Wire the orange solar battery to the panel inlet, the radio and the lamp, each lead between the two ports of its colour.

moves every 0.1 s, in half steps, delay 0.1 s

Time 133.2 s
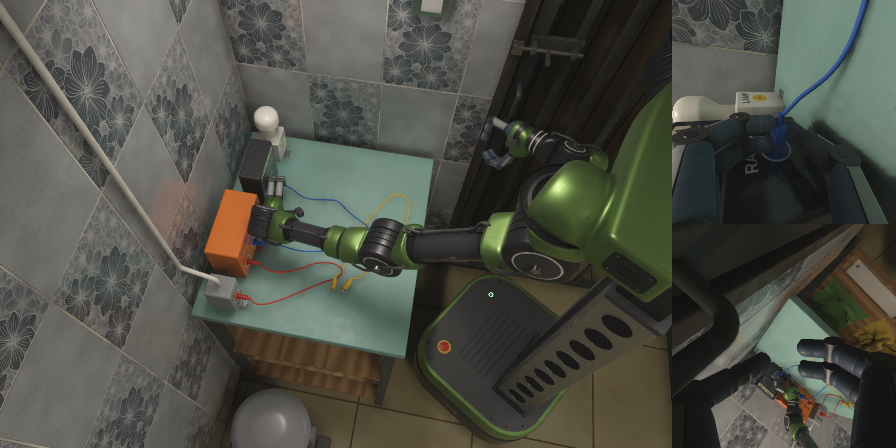C563 R588803458439572534530560426024t500479630i512520630m488520630e712778411 L449837450508531595499595469005t500506645i512484632m488484632e519771369

hold
L498498500500498500500t500502500
L500498500500496500500t500503500
L500498500500494500500
L502498500500492500500t500500499
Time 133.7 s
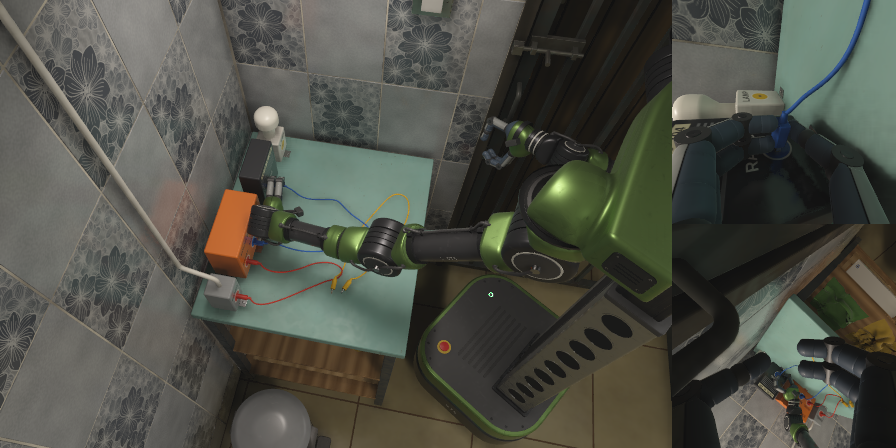C563 R588803458439572534530560426024t500479630i512520630m488520630e712778411 L449836450507531595499595469007t500510645i512487631m488485632e519771369

Lt500497498
Lt500494498
L500498500
hold
Lt500496500
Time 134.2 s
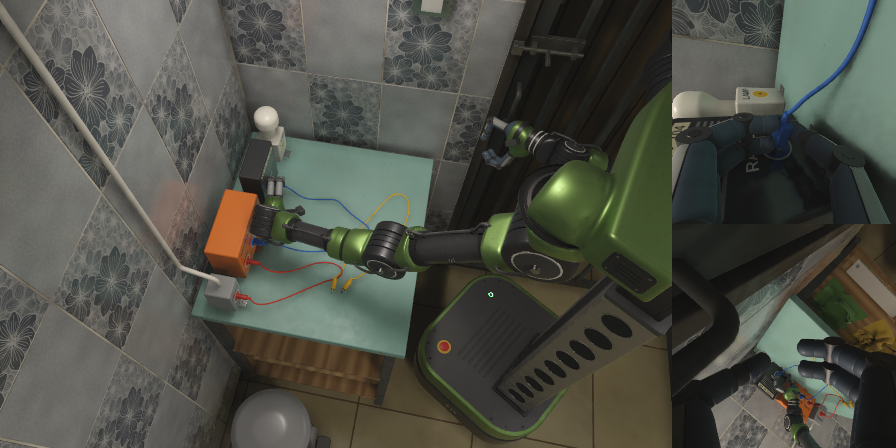C563 R588803458439572534530560426024t500479630i512520630m488520630e712778411 L449836450504531595500595469006t500509645i512487631m488485632e521773369

Lt500494499
L500498500498500498500t500493499
L502496502487496494500t500492497
L502494502478492489500t500491496i500502499
L502494502481492490500t500491494
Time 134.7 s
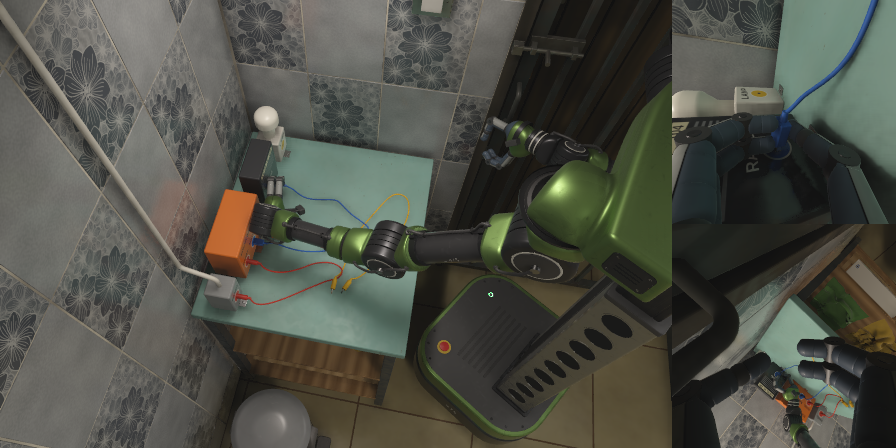C563 R588803458439572534530560426024t500479630i512520630m488520630e712778411 L449836450503534594502594466005t500508646i512486631m488485632e521773369

hold
L498496500496498497500
Lt500500499
L494498501t500500501
hold
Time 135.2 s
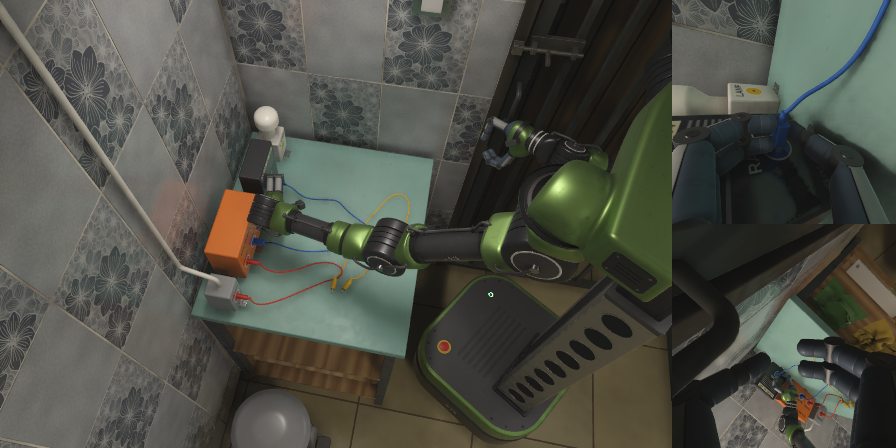C563 R588803458439572534530560426024t500479630i512520630m488520630e712778411 L449836450502541591507591459006t500509645i512486631m488485632e521773370

Lt500497500
L496498499t500494499i500501500
Lt500493497
hold
hold
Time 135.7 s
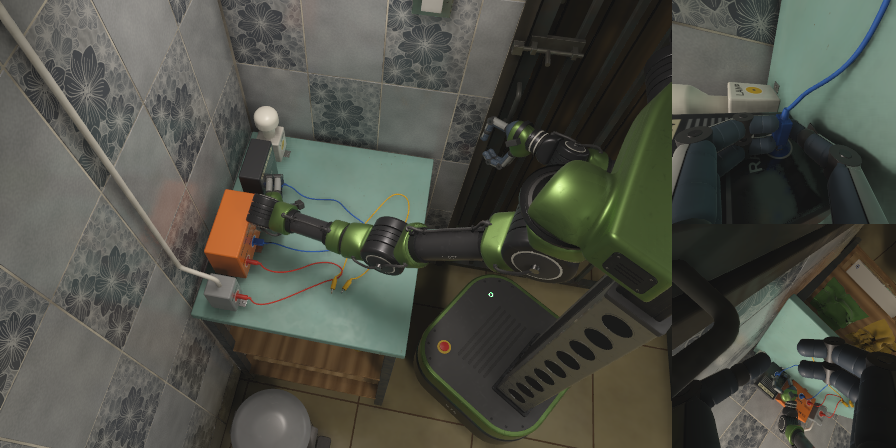C563 R589803458439572534530560426024t500479630i512520630m488520630e712778411 L448836450502541591506591459006t500509646i512487631m488485631e520772371

L500498500t500498498
L504498497
L510498497t500496497
L520498495t500494496
L529496494498502500500t500492496
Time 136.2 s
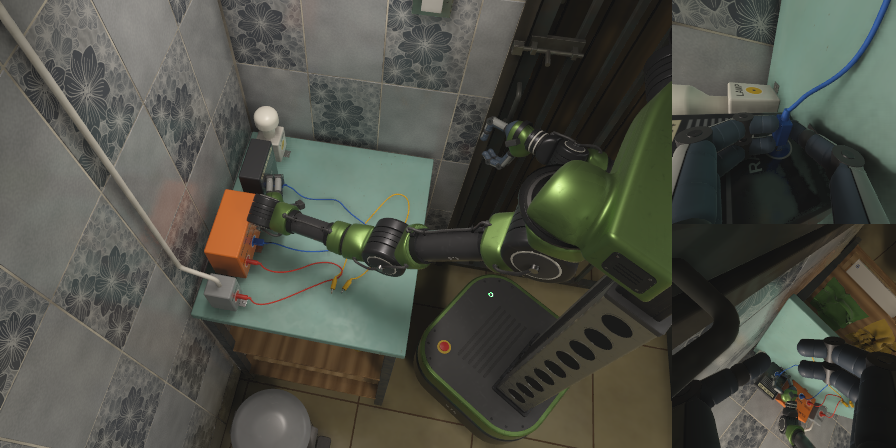C563 R588803459440572534530560426024t500479630i512520630m488520630e712778411 L449836450502541591507591459006t500509645i512487631m488485632e521773370

L540492495495504505500t500491496
L542490496489510509500
L540490501480514517500
L533490506471522524500
L528490512462528531500
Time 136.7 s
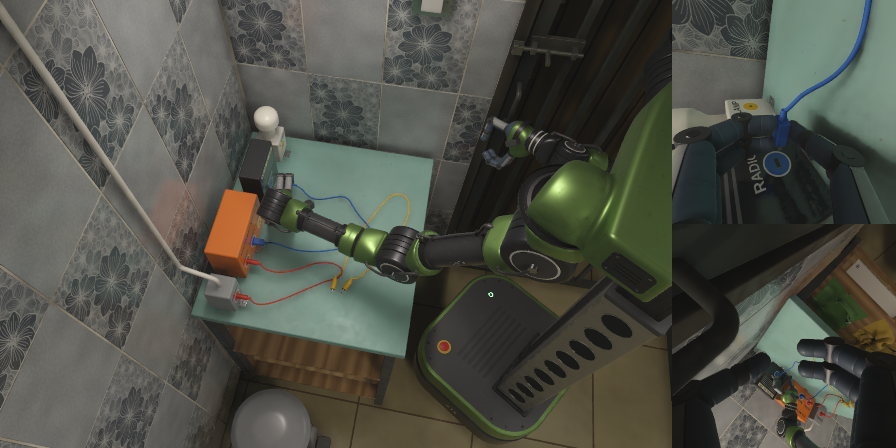C563 R588803458439572534530560426024t500479630i512520630m488520630e712778411 L456835450504548588499588452006t500508644i512485631m488485631e529779369

L522490515458532536500
L520490517455534538500
L522494517455534538500
L522496517453534539500
L522498517453532539500
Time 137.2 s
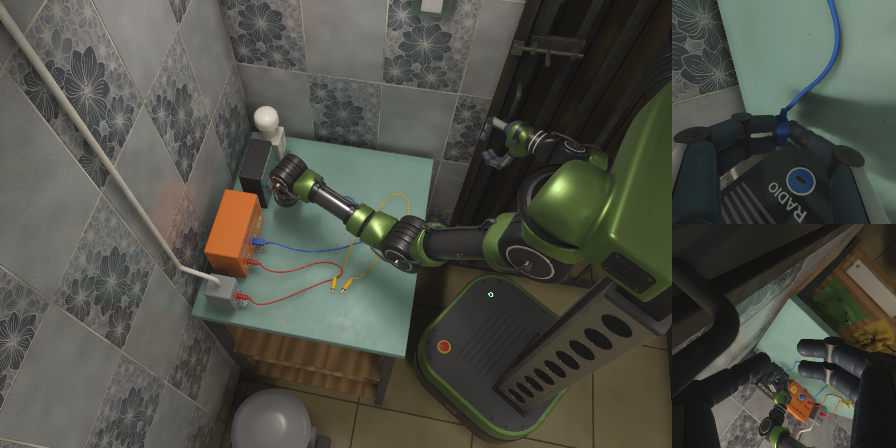C563 R588803459440572534530560426024t500479630i512520630m488520630e712778411 L461834452507574567465565432006t500508644i512485631m488485631e533779375

L520498517453532539500
L522502517455534538500
L522504517455534538500
L522508517455534538500
L522510517453534539500
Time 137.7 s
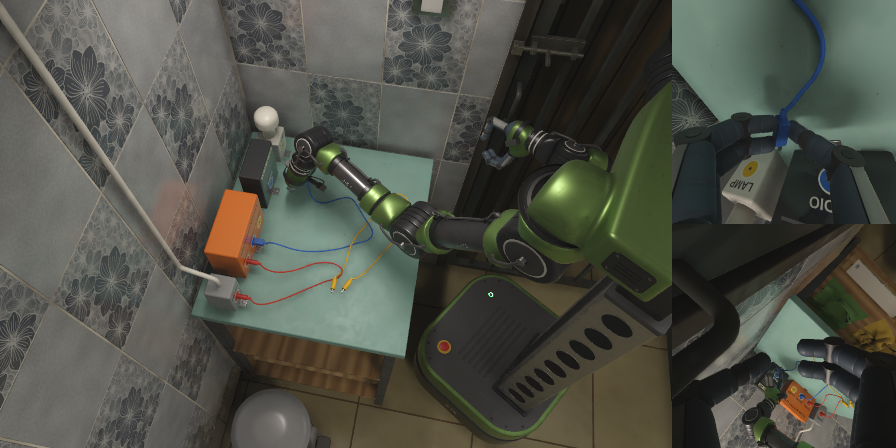C563 R588803459440572534530560426024t500479630i512520630m488520630e712778411 L465835455496592538435527429006t500508644i512485631m488485631e538778383

L524512517453534539500
L524514517453534539500
L524516517455532538500
L522518517457532538500
L520520514464528533500
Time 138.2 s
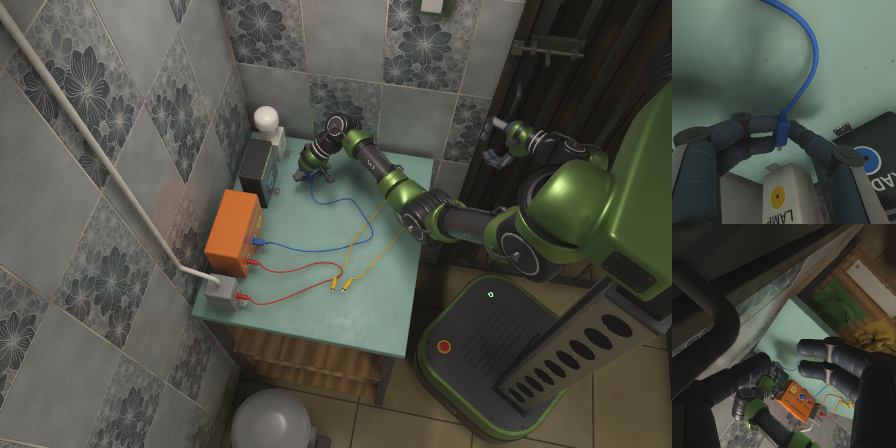C563 R588803459439572534530560426024t500479630i512520630m488520630e712778411 L469839459475597509418484446006t500508644i512485631m488485632e545777391

L517522510471522526500
L511524505480514517500
L506522503487510510500
L504518499
L502512500498502502500
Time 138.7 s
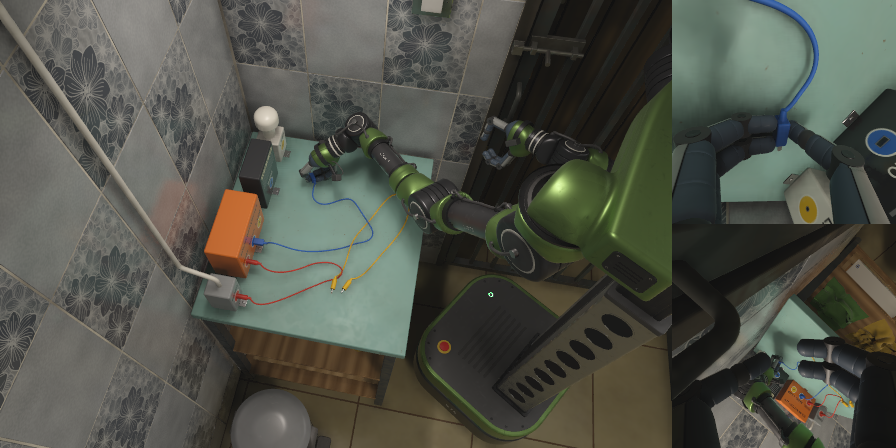C563 R588803459439572534530560426024t500479630i512520630m488520630e712778411 L472843460461592496415463462006t500508644i512485631m488485632e548775396

hold
Lt500499501
Lt500498502
Lt500497502
L499508496t500496501
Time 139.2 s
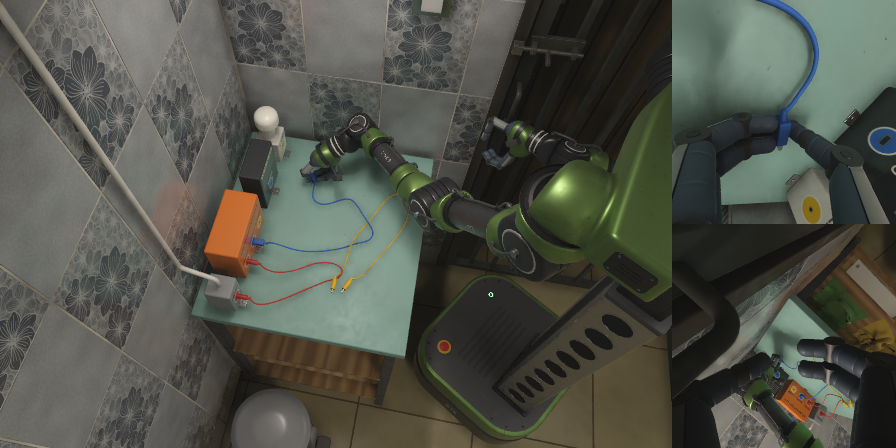C563 R589803459439572534530560426024t500479630i512520630m488520630e712778411 L472844461460592495416461462006t500509646i512486631m488486631e548774397

Lt500495499
Lt500510500i500501500m500500501
Lt500516499i500501500m500501500
Lt500513497i500501500
Lt500514497i500499500m500500499
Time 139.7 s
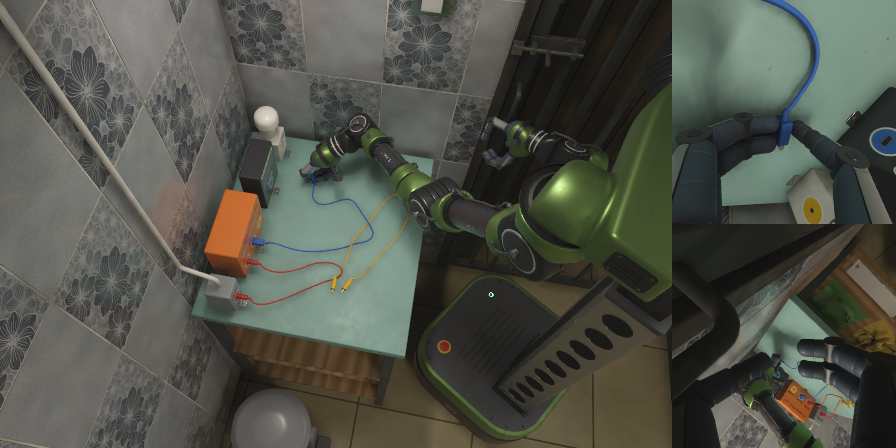C563 R589803459439572534530560426024t500479630i512520630m488520630e712778411 L472844461460592495416462463014t500518646i512487631m488486632e548774398

Lt500505500
Lt500499502m500499500
Lt500495503
hold
Li500499501
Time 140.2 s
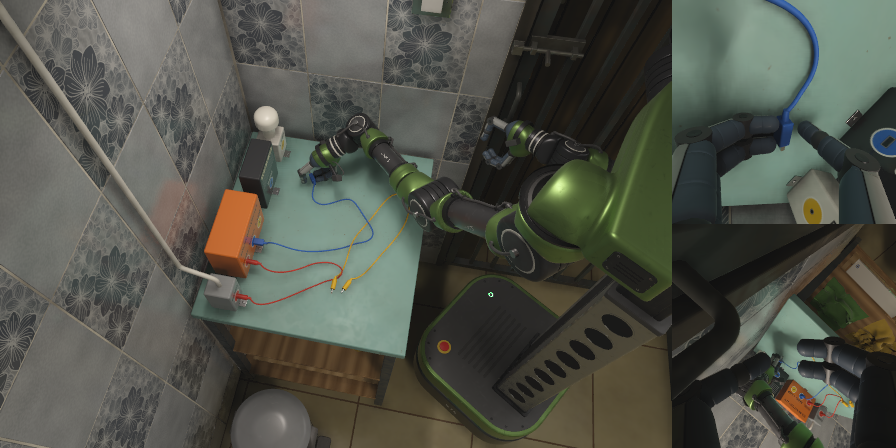C563 R589803459439572534530560426024t500479630i512520630m488520630e712778411 L472844461461592496415462462019t500522646i512487630m488486631e548774397

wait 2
L501500494
L505500493
L507498489500502500500
L508498487
L506500487
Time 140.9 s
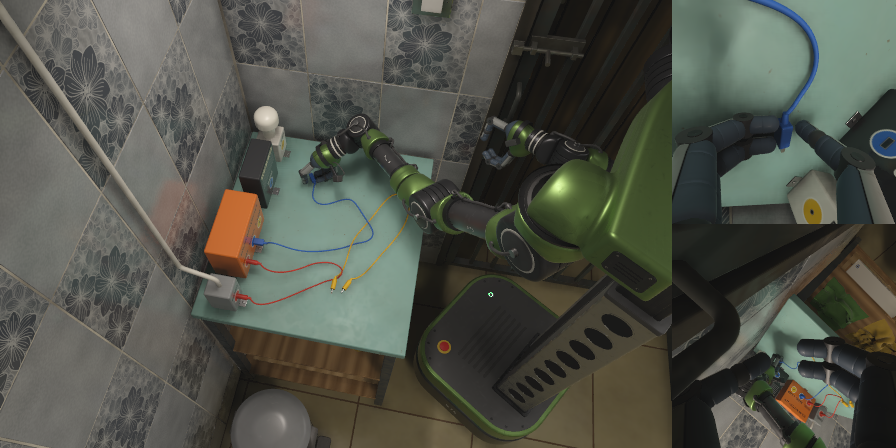C563 R588803459439572534530560426024t500479630i512520630m488520630e712778411 L472844460461592496415462463017t500521647i512487631m488486631e549775397

L503502492500502502500
hold
hold
L499502496500500500500
hold
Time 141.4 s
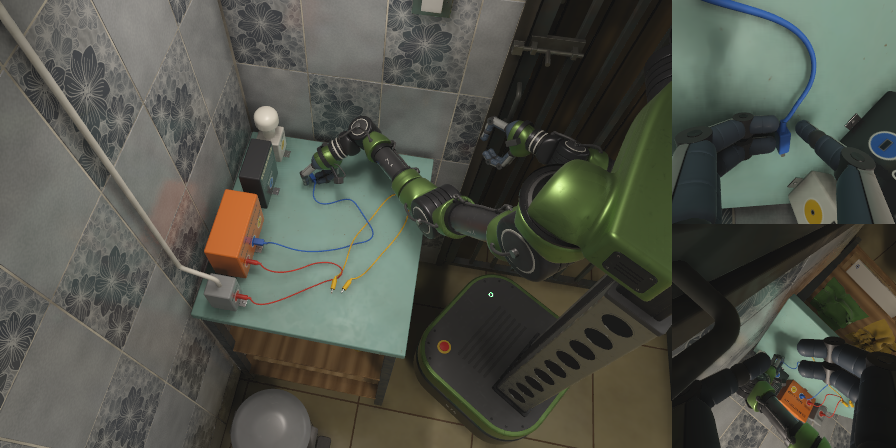C563 R589803459439572534530560426024t500479630i512520630m488520630e712778411 L473844459460592496415462464017t500521647i512487631m488486631e550777394

hold
L498502500
L496502503
L497502504
L497502504
hold
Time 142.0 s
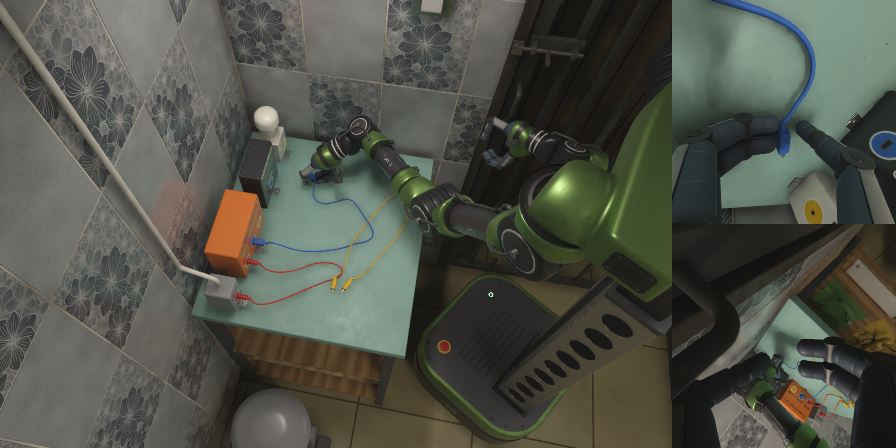C563 R589803459439572534530560426024t500479630i512520630m488520630e712778411 L473844459461592496415462464017t500521647i512487631m488486631e549776395

hold
hold
L498502502
L497500506
L495500507
L495502507
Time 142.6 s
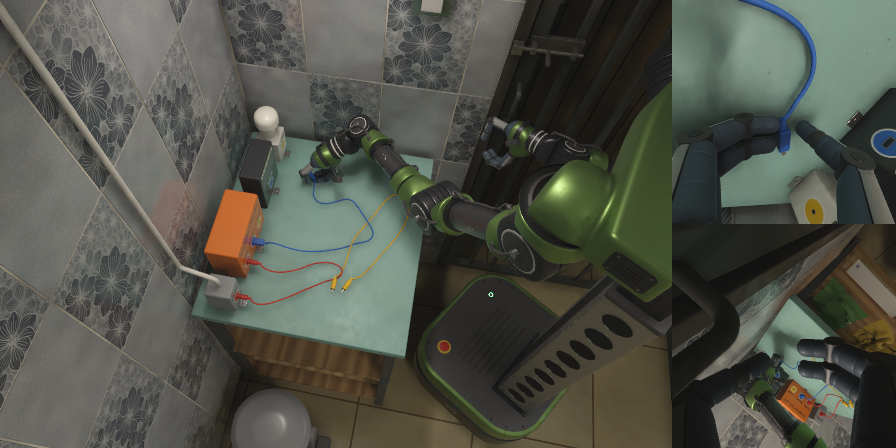C563 R589803459439572534530560426024t500479630i512520630m488520630e712778411 L472844460461592496415462464017t500521647i512487631m488486631e549775396

hold
hold
hold
hold
Lt500485497
hold
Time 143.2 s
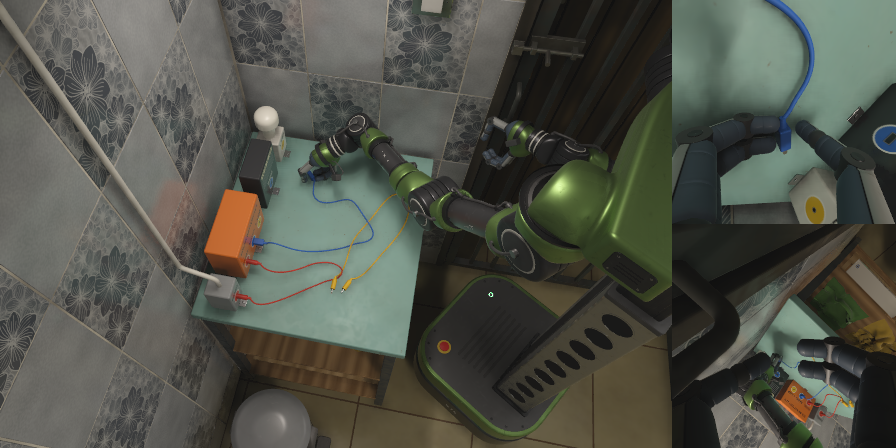C563 R589803459439572534530560426024t500479630i512520630m488520630e712778411 L471844461461592496415462464017t500521647i512487631m488486631e548773398

Lt500487497
Lt500484495
Lt500480493
Lt500478491
Lt500479491
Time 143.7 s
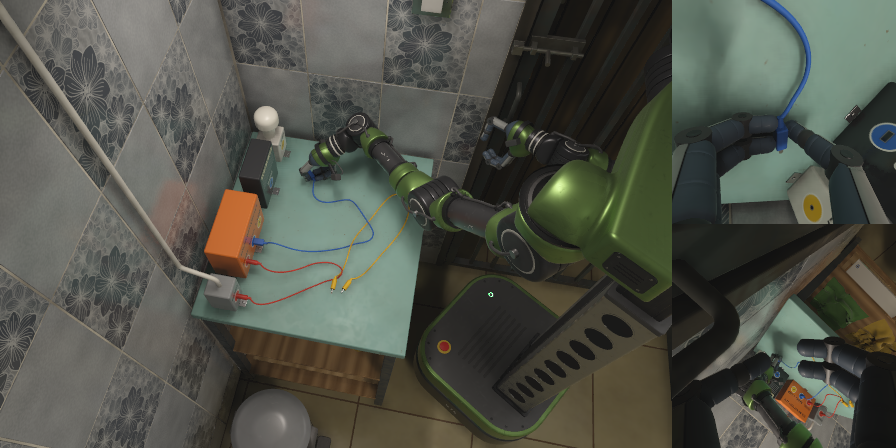C563 R588803458439572534530560426024t500479630i512520630m488520630e712778411 L471844461460591496415461464005t500507645i512485632m488485632e548773398

Lt500481490i500502499m500503499
Lt500484490
Lt500486490
Lt500489490
Lt500491491
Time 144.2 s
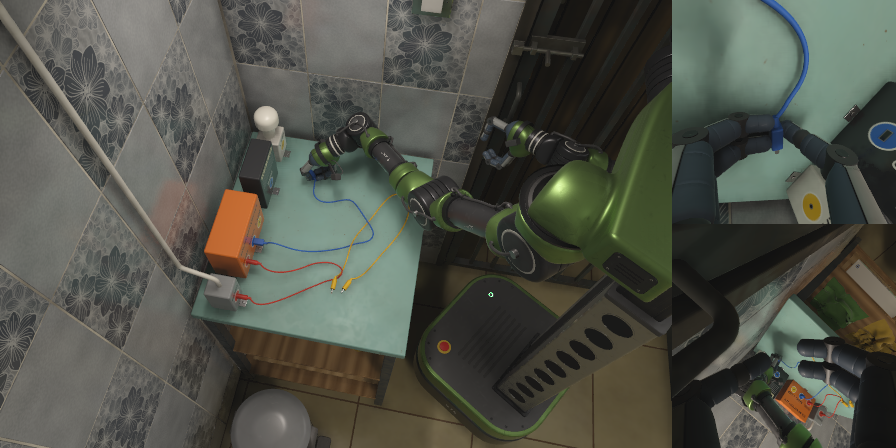C563 R588803458439572534530560426024t500479630i512520630m488520630e712778411 L471843461460591496415461464004t500504644i512483632m488482632e548773398

hold
Lt500502503
L503500496t500503506
L501496496t500502506
L499492494504498497500t500503506i500501500
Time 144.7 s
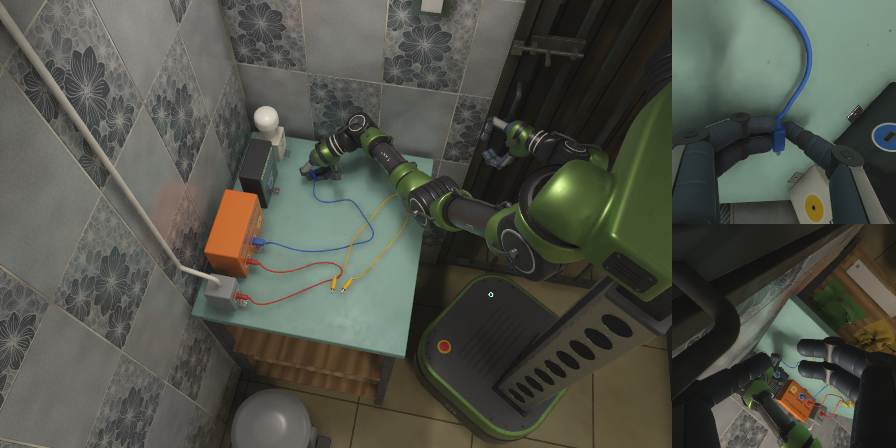C563 R589803459439572534530560426024t500479630i512520630m488520630e712778411 L472844462460592496415462464005t500506644i512485631m488483632e548773398

L495486493509496493500t500501503i500501500
L490478489519492487500t500499499
L488472485528486480500t500497495
L485470482537482473500
L483474480544478468500t500499494
